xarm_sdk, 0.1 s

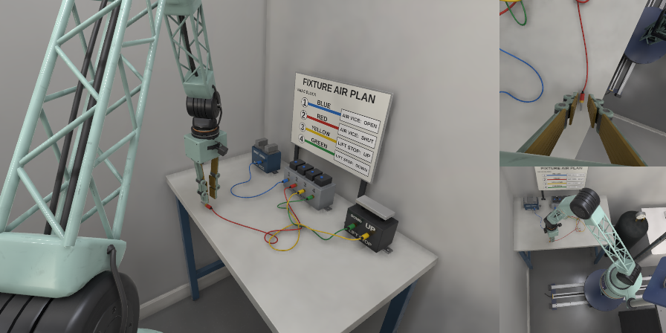R 564 -417 910, 4 1 -100, -23 97 0, 27. Camera -235 -86 1485, 74 -47 -48, -54 -84 0
arm.set_servo_cartesian([563.9, -416.8, 910.1, -180.0, 2.6, -166.5])
arm.set_gripper_position(129)

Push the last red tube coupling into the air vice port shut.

arm.set_servo_cartesian([564.7, -417.3, 890.5, -180.0, 2.6, -165.3])
